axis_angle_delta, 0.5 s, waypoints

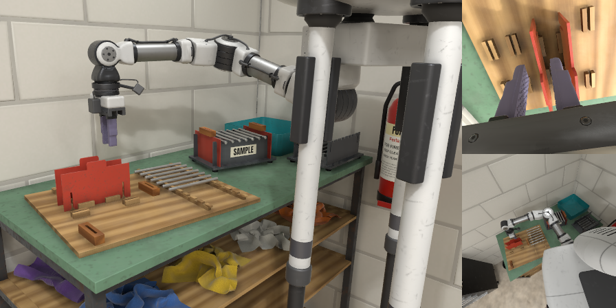R 546 475 164, -1 -1 -100, -98 -22 1, 26. Base. Camera -523 687 413, 85 -46 -26, -47 -88 2

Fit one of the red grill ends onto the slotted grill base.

position: -0.8 5.6 -0.1; rotation: 0.87 -0.48 -0.14 0.5
base: 0.0 0.0 0.0
